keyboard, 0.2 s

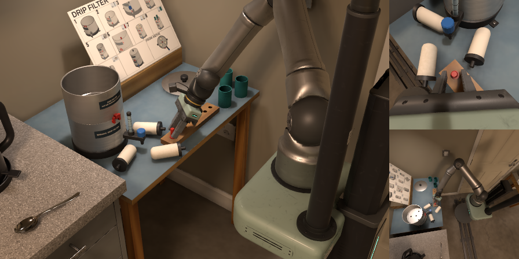R -80 984 1256, -52 84 -15, -28 0 96, 32. Base. Camera 1809, -1 61 79, 100 1 0

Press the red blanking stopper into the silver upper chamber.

> a1 i2 e2 l9
